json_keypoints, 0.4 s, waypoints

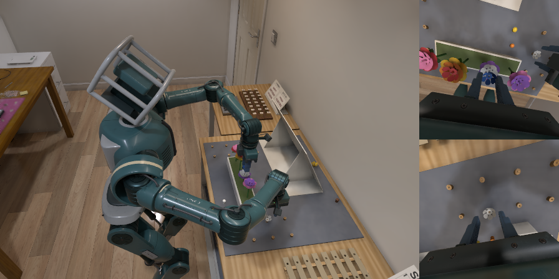R 521 -198 62, 0 0 -100, -100 -3 0, 42. L 454 -28 175, 0 0 -100, 0 -100 0, 29. Base. Camera 174 -807 1000, 12 76 -64, 99 -14 2
{"right": {"points": [521.6, -198.4, 181.6, 552.3, -197.5, 61.5, 490.3, -199.2, 61.7]}, "left": {"points": [454.6, -28.3, 294.9, 454.5, -52.8, 175.0, 454.3, -3.8, 174.9]}, "base": [0.0, 0.0, 0.000]}

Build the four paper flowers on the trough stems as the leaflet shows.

{"right": {"points": [520.5, -198.5, 182.1, 551.9, -197.5, 62.2, 489.9, -199.1, 62.0]}, "left": {"points": [454.1, -27.9, 283.2, 454.6, -51.5, 163.3, 454.3, -5.3, 163.2]}, "base": [-0.5, 0.0, 0.000]}
